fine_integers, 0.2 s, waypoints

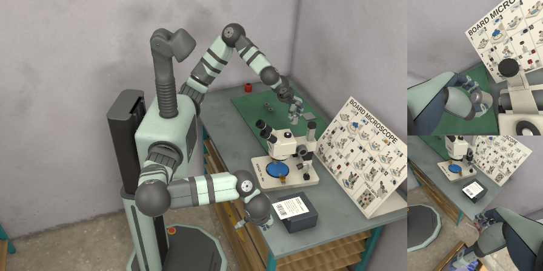R 379 -307 253, -48 5 -88, 71 60 -36, 81, tips 13 -10 103, 18 89 104, 3 90 105, -11 90 102. L 495 264 246, 4 -14 -99, -55 -83 9, 24, tips 12 -21 104, 21 -58 105, 6 -59 105, -8 -36 47. Base. Camera 426 -1034 1209, -18 75 -64, 98 21 -4
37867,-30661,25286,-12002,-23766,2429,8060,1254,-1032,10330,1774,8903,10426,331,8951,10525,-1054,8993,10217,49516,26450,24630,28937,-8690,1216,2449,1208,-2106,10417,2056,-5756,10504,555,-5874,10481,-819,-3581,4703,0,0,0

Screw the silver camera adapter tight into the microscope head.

37861,-30700,25285,-12005,-23763,2423,8060,1252,-1024,10333,1776,8897,10428,329,8946,10527,-1056,8988,10219,48385,21337,26383,29950,-7585,567,956,1377,-4237,9716,1864,-4604,10139,541,-4775,10082,-817,-3584,4696,-11,17,2
